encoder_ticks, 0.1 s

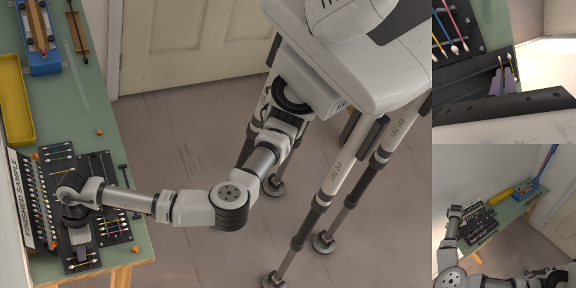R joints -28 102 102 83 94 90 147, 839 -50 823, 12 32 -94, 34 88 34, 5. Torso joints 548. Camera 1195 551 2441, -44 -34 -83, -77 62 15
1724,3203,3214,2996,3114,3072,3725,5,548

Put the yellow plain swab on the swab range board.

1724,3203,3214,2996,3114,3072,3725,0,548
